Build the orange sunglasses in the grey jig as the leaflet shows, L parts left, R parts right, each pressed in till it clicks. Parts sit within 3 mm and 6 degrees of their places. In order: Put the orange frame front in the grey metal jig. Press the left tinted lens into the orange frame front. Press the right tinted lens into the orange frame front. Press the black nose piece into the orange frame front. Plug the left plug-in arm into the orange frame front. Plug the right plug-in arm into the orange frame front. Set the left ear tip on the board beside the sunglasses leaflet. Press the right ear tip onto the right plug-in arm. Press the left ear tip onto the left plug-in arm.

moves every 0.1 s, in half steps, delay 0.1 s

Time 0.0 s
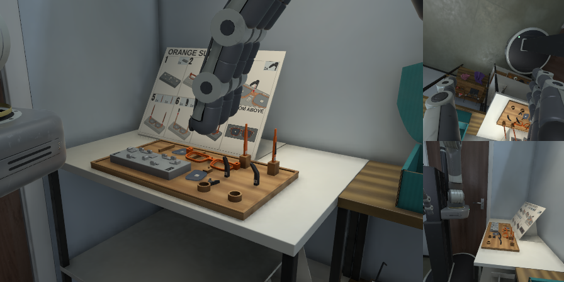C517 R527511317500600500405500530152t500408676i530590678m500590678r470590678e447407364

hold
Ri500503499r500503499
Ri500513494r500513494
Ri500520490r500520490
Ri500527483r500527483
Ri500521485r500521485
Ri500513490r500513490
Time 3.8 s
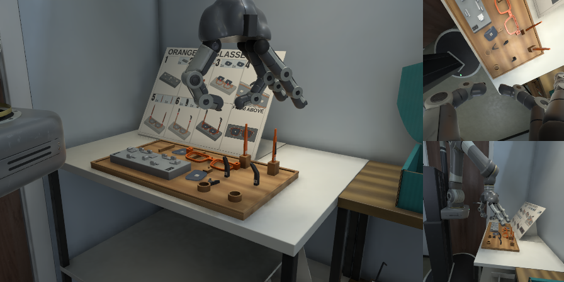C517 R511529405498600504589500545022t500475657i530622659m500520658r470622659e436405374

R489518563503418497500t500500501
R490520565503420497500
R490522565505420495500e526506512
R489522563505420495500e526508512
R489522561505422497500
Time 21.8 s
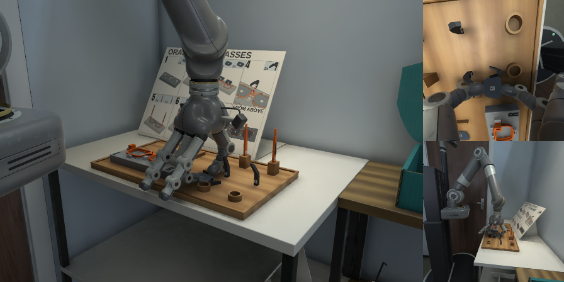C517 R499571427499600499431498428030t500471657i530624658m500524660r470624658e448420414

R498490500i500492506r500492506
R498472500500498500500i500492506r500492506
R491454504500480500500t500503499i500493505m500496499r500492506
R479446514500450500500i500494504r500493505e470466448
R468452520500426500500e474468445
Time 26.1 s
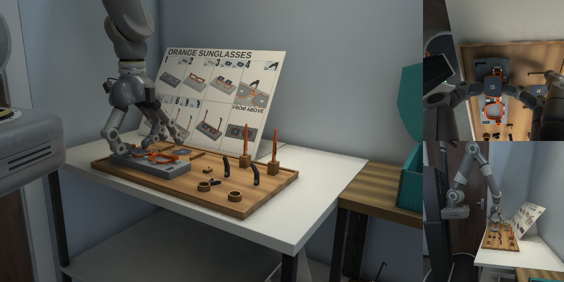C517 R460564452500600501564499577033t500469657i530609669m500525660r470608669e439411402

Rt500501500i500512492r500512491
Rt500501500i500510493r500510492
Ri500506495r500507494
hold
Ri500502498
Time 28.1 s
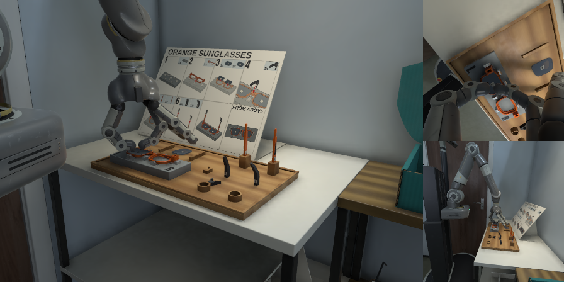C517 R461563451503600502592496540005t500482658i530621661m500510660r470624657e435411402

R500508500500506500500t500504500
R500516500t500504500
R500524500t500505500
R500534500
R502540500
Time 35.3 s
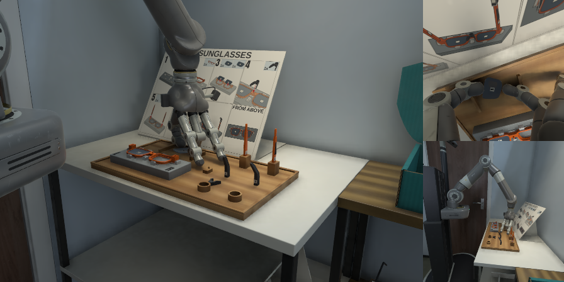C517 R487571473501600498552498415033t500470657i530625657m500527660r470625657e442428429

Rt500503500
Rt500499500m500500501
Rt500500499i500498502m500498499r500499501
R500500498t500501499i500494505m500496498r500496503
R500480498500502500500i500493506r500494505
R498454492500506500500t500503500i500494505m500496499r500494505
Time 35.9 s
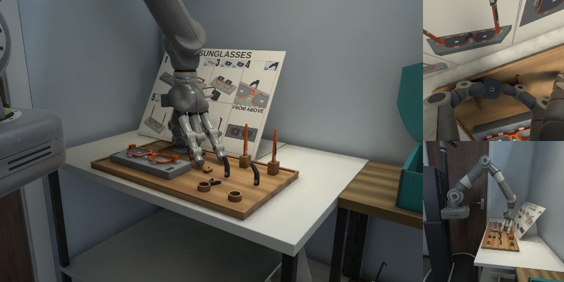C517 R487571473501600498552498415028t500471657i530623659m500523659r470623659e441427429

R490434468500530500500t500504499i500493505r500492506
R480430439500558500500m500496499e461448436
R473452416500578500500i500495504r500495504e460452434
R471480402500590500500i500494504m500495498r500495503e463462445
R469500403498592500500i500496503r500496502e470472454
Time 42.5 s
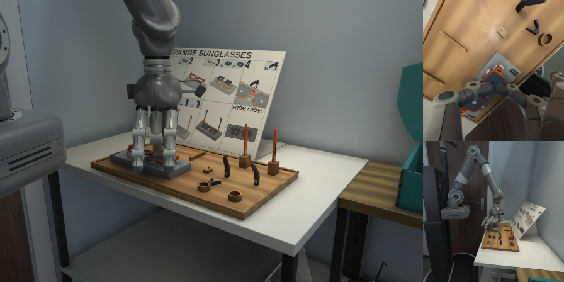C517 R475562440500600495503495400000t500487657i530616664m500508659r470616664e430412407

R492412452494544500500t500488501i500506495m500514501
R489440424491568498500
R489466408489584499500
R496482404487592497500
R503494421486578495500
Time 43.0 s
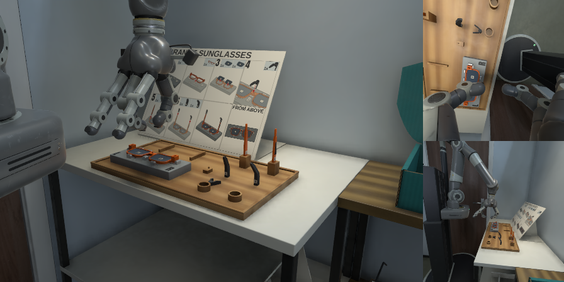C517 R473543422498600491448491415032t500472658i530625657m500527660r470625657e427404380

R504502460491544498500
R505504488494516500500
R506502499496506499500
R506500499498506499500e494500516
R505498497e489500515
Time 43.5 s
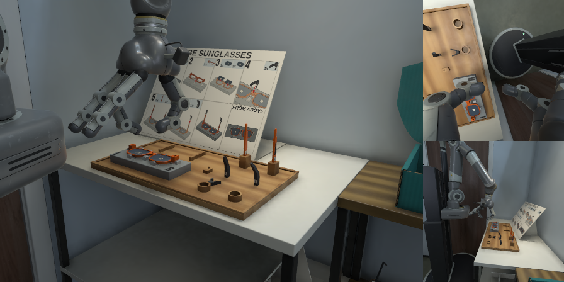C517 R474543414496599486425488435033t500471658i530625657m500527660r470625657e427404375

R506498499500506498500e488500518
R508498498500508498500e486500518
R508498498500508498500e486502518
R508500498500506498500e489502515
R506502499500506498500e493502514
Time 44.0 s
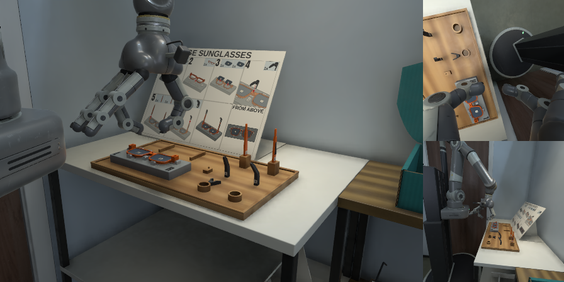C517 R476542413496599486422488439033t500471658i530625657m500527660r470625657e425404378

R506500499498506500500e493502514
R505500497498506500500e495502514
Re495502512
R504500499500504498500
R506500499500506498500
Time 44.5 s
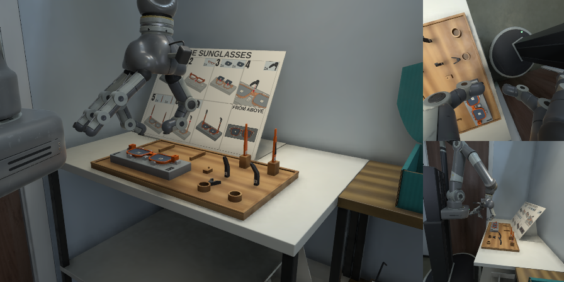C517 R477543413496599485419488443033t500471658i530625657m500527660r470625657e424404382

R506500499500506500500
R504502499500506500500
R504500499
R505500497498504499500
R505500497498506500500
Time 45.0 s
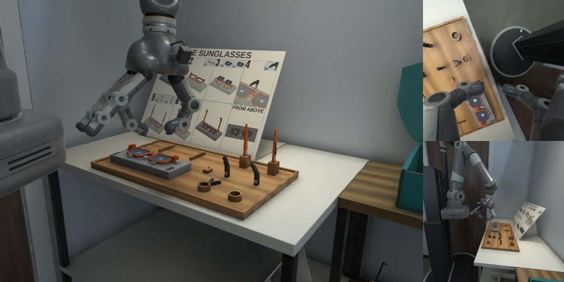C517 R478543412496599485416488447033t500471658i530625657m500527660r470625657e422405385

R504500499500506500500
R504500499500506498500
R505500497
R506502499500504500500
R506502499500506500500
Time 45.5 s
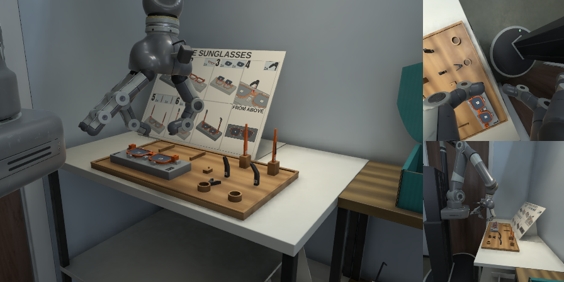C517 R480543412496599484413489452033t500471658i530625657m500527660r470625657e422405388

R504500499498506499500
R504500499498506499500
R506500499500506500500
R505500497500504500500
R505500497500504500500
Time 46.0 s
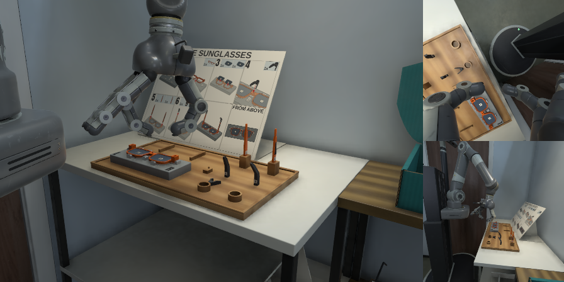C517 R481543411495599484411488457033t500471658i530625657m500527660r470625657e421406391

R504500499500506498500
R506500499500506498500
R506500499500504500500
R508500500498506500500
R525508510498510499500e497518561
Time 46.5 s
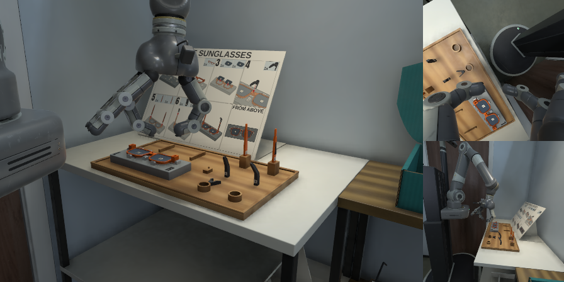C517 R483543411495598483408489461033t500471658i530625657m500527660r470625657e421407393

R544518520497516497500e507532593
R556522525497518497500e522540594
R558524526498516499500
R564542533500514498500
R570564542500510498500
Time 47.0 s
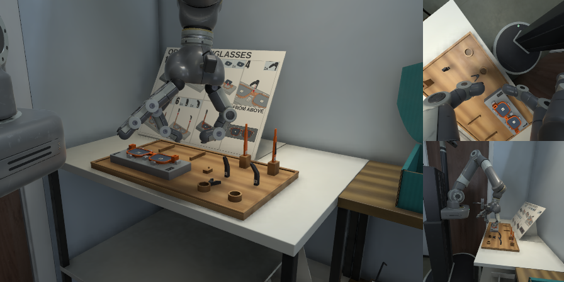C517 R494547416494598481404489474033t500471658i530625657m500527660r470625657e424415415

R555570531e548568583
R529562515501502498500e521560567
R510542506e503542545
R503524503e496522524
R500510500e496508509
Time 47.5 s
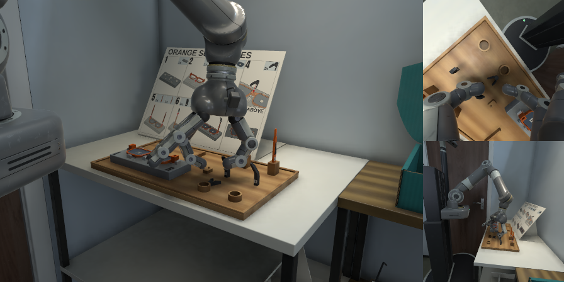C517 R505564423494598480403490480033t500471658i530625657m500527660r470625657e434433436

Re496500501
hold
hold
R499514496
R497528495
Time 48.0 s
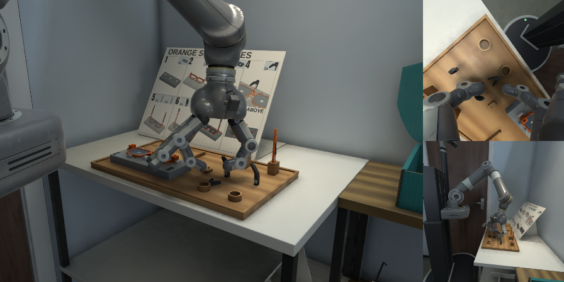C517 R505565423494598481403490479033t500471658i530625657m500527660r470625657e434434437

R499526494
R499516496
R498508499
hold
R500500500
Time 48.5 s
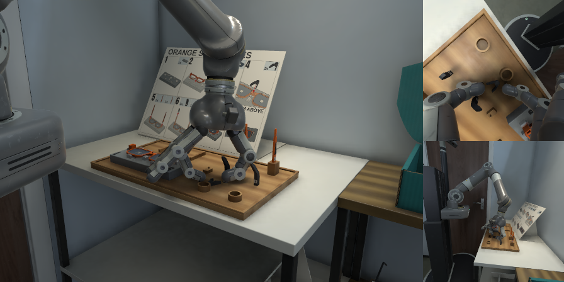C517 R505570422494598481403490479033t500471658i530625657m500527660r470625657e436436439

hold
Rt500506500m500496500
Rt500507500m500495500
Rm500495500
Rm500495500
Rt500502500m500495500
Rt500502500m500495500
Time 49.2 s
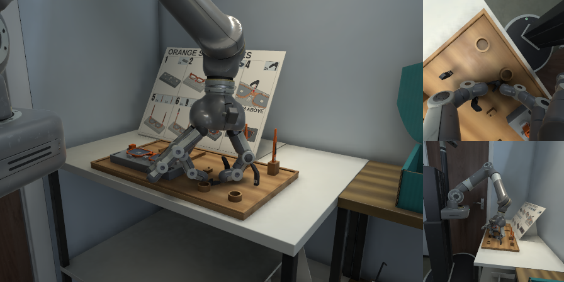C517 R505570422494598481403490479021t500477658i530625657m500521660r470625657e436436439

Rt500499499m500499499
Rt500500498i500497503m500496497r500497502
Rt500502497i500493506m500493496r500493506
Rt500504498i500493506r500493506
R500496500t500505498i500492506m500493497r500492506
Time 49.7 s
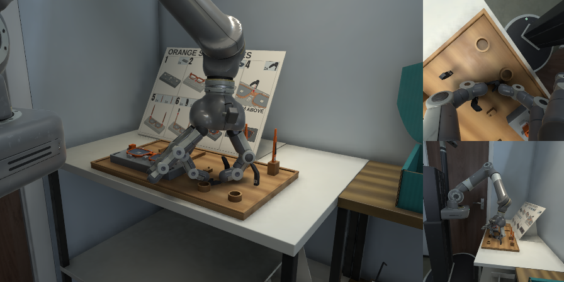C517 R505570422494598481403490479019t500476658i530622659m500519659r470622659e436436439

R500478500i500492506r500492506
R498458500502496500500i500492506r500492506
R489442507505476505500t500505498i500492505r500492505
R479438514508450508500i500492505r500492505
R470454522511428510500i500492505m500493497r500492505
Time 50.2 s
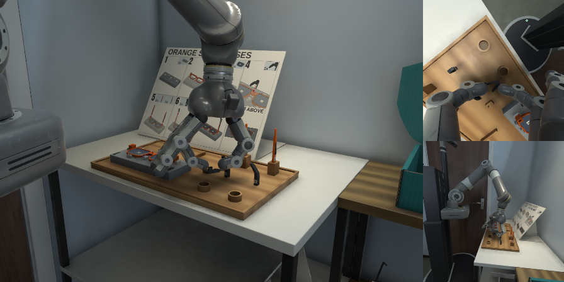C517 R504562422495598482405490472019t500476658i530610668m500519659r470610669e433430434

R458472531513414511500t500507496i500492505m500494498r500492505
R459488527513408509500i500493504
R465494523514408507500i500496502
R463498524514410505500m500492497r500499500
R463500524514410505500
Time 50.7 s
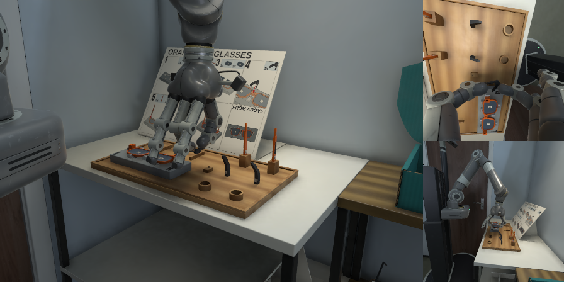C517 R495555429497600491455491411019t500477658i530599675m500519660r470599675e430416415

R465498525513410503500i500498500m500492496r500499500
R465498523512410499500r500497501
R461500524512410497500i500497501
R463500524512410497500
R465500523511410495500
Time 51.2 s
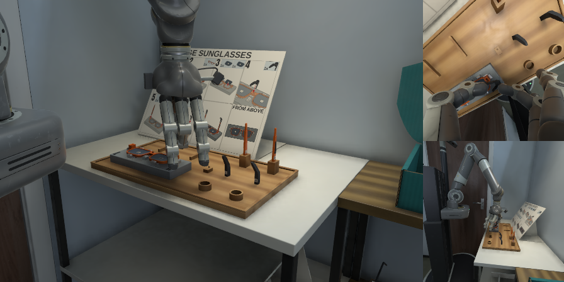C517 R484555436500600501540501408019t500477658i530596675m500519661r470596676e431410401

R463502524511410493500
R461504524510410489500
R462506522510410489500
R465506523511410487500
R467510523509414485500
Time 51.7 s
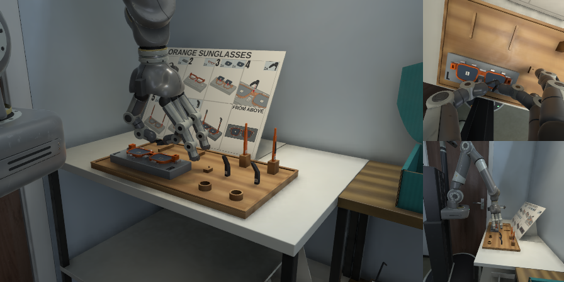C517 R474556442502599512596501472019t500477658i530595676m500519661r470596676e432407394

R471512518507430488500
R479512514506450490500
R489512507503474495500
R495510503501490498500
R498506500
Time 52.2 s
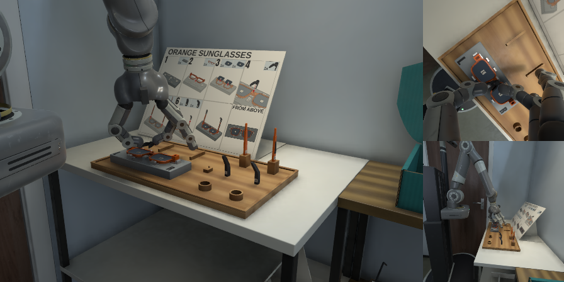C517 R468559447504598519595491529019t500477658i530595676m500519661r470596676e433407393

hold
R500500500500500502500
hold
hold
R503504497498498500500
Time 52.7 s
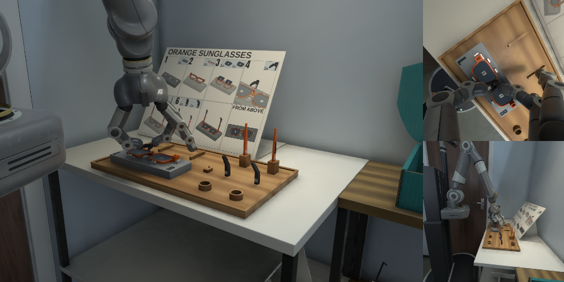C517 R467560447503598520595491530019t500477658i530595676m500519661r470596676e434408394

R505506495499494502500
R505510495499496502500
R501510498
R498508500
R500506500
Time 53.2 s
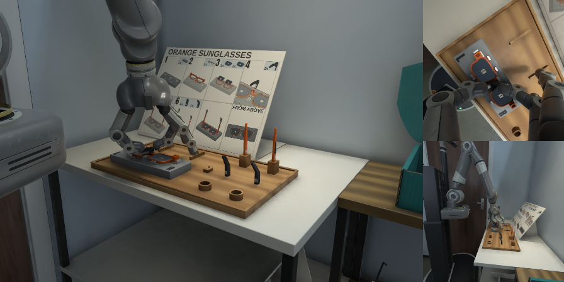C517 R468562446502598519594492533019t500477658i530595676m500519661r470596676e436408395

hold
hold
hold
Rt500503499m500496499r500499500
Rt500499500m500499500r500501500
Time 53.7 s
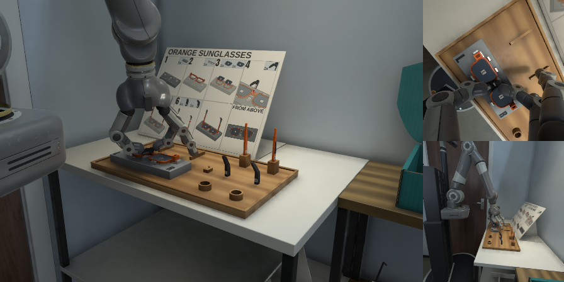C517 R468562446502598519594492533019t500477658i530595676m500519660r470596676e436409396

Rt500498500m500502500r500501500
Rt500497500m500503500
Rt500498500i500510495m500504500r500509495
Ri500517491m500503500r500516490
Ri500517490r500516490
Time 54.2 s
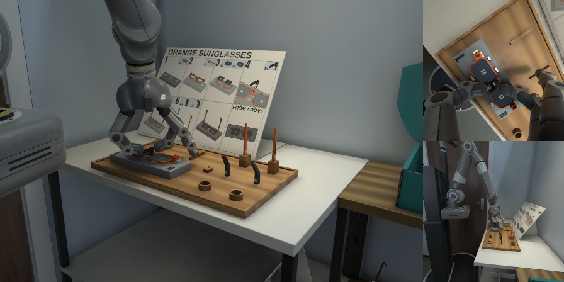C517 R468563446502598519594492533024t500474658i530597675m500521660r470598675e436409396

Rt500500499i500516489r500516489
R500498500t500501500i500514490r500511492
R500494500i500510492r500509493
R500490500i500506495r500506495
R500488500
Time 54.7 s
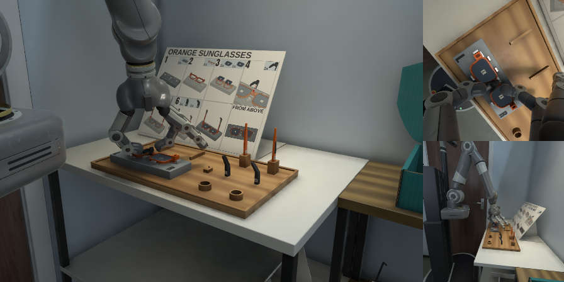C517 R468562446502598519594492533025t500474658i530621660m500523660r470619661e436408395

R500490500
Rr500501499
hold
hold
R497496503494490491500t500496500m500504500
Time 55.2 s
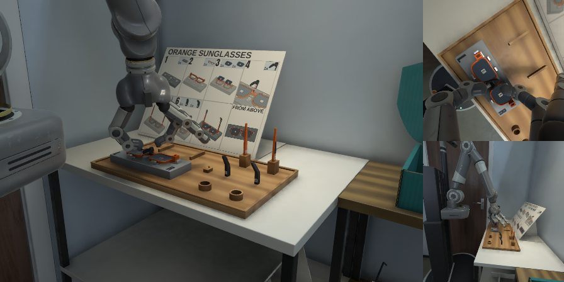C517 R468560446502598519594492533025t500475658i530625657m500523660r470624657e435408394

R495492505486482485500
R492492508481478482500
R494496508481476480500e472504521
R498504509483482484500e482506525
R501514506489490490500
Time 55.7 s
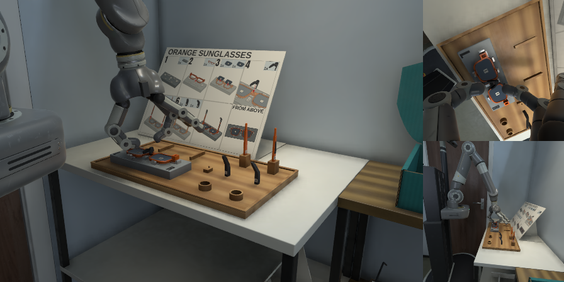C517 R467559448512599508586486549032t500471658i530625657m500526660r470624657e428408397

R503518503
R502514501500498498500
R502508500
R500504498
hold
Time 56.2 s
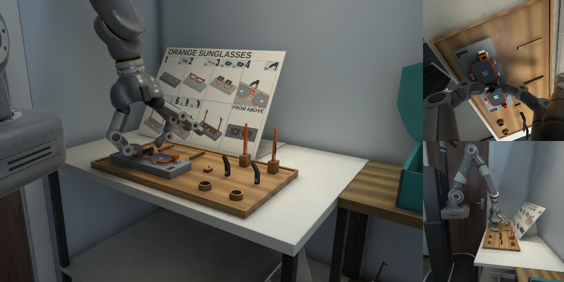C517 R467562448517599504583484554032t500471658i530625657m500527660r470624657e427410403

hold
Rt500503499m500499500
Rt500507499m500495500
Rt500506500
Rm500495500
Rm500495500
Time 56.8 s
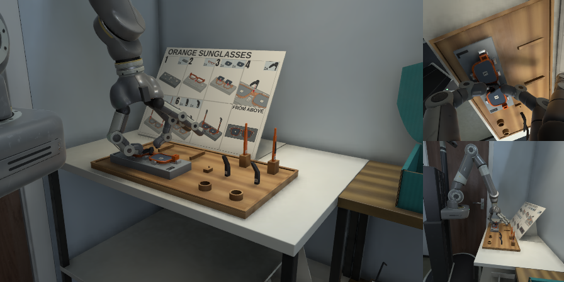C517 R467562448517599504583484554024t500476657i530625657m500523660r470624657e427410403

Rt500502500m500495500
Rt500503500m500495500
Rt500500499m500499499
Rt500501498i500496503m500496498r500497503
Rt500503497i500493506m500494496r500493506
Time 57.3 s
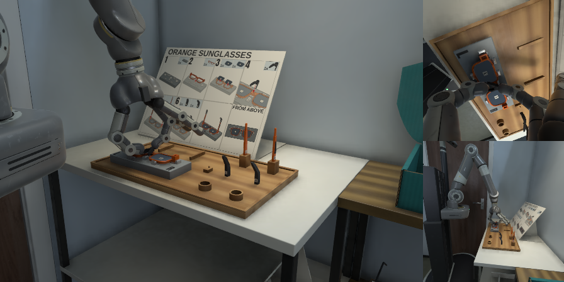C517 R467562448516599504583484554018t500477659i530625657m500519660r470624657e427410403

Ri500493506m500494497r500493506
R502496500499502502500t500505498i500492506m500492497r500492506
R502488500498504507500i500492506r500492506
R504486499496506516500t500504499i500492506r500492506
R505492497494508524500t500504499i500492505m500497499r500492505
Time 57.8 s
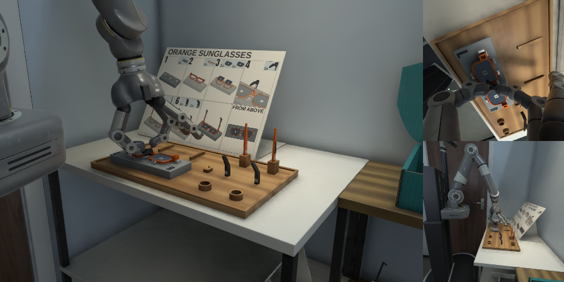C517 R468561448514599503584486552009t500480656i530614666m500512657r470614665e428410402

R506498499494510524500t500503502i500513490m500499503r500513490
R504500501496506516500t500503502m500499503
Rt500504502m500498503
Rt500505501m500496501
R500500500t500498500m500506500
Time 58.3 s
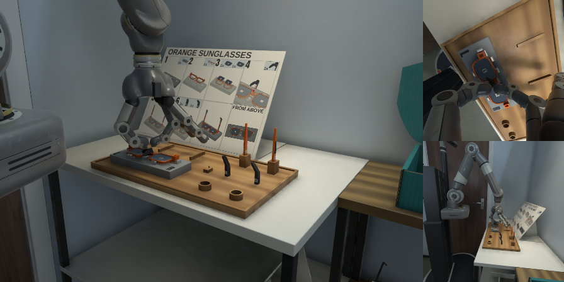C517 R468560448499600498588501548002t500485658i530623658m500510660r470624658e435411403

R500496500501496496500t500487501m500515500
R498492499500490492500t500485500m500517500
R493492496500482485500
R493496496503474479500
R492498494502470477500t500497499
